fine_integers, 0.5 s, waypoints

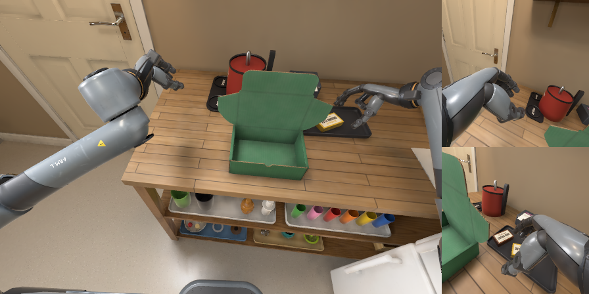R 615 -374 151, 0 41 -91, 97 23 10, 75, tips 17 1 124, 28 93 125, 6 92 125, -13 40 67. L 594 140 274, 52 -56 -65, -81 -57 -15, 35, tips 17 -21 124, 26 -73 124, 6 -73 125, -15 -73 121. Base. Head 2 52. Camera 126 2 592, 61 2 -79, 3 -100 0
61549,-37403,15121,-17383,-22408,-4825,7485,1692,115,12363,2775,9253,12471,560,9246,12463,-1309,4013,6690,59441,14045,27431,23017,-12921,11630,3519,1700,-2091,12363,2587,-7255,12437,560,-7264,12455,-1495,-7349,12112,0,0,0,342,9092

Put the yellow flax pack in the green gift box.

69879,-37887,10612,-17112,-26368,-82,7468,1706,97,12390,2785,9159,12479,560,9239,12461,-1310,4012,6725,62901,7980,22241,19037,-16778,11972,3528,1704,-2054,12375,2585,-7293,12426,560,-7204,12414,-1507,-7429,12106,3,1,-2,342,9092
